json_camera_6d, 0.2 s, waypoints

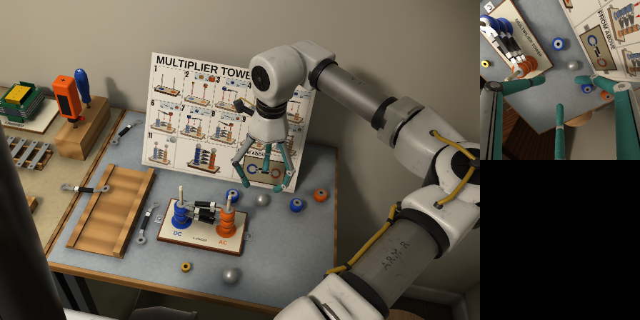R 53 45 953, -4 70 71, 94 -21 25, 62, tips 0 -37 200, 32 19 199, -32 18 199. Base. Camera 870, 9 -67 -74
{"arm": {"position": [0.053, 0.045, 0.953], "rotation": [-0.328, -0.684, 0.652, 0.944, -0.210, 0.254], "gripper": 0.062, "thumb": [0.000, -0.037, 0.200], "index": [0.032, 0.019, 0.199], "middle": [-0.032, 0.018, 0.199]}, "base": [0.000, 0.000, 0.000]}

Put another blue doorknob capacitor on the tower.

{"arm": {"position": [0.108, 0.058, 0.990], "rotation": [0.082, -0.722, 0.687, 0.995, 0.099, -0.015], "gripper": 0.062, "thumb": [0.000, -0.038, 0.200], "index": [0.032, 0.019, 0.199], "middle": [-0.031, 0.018, 0.199]}, "base": [0.000, 0.000, 0.000]}
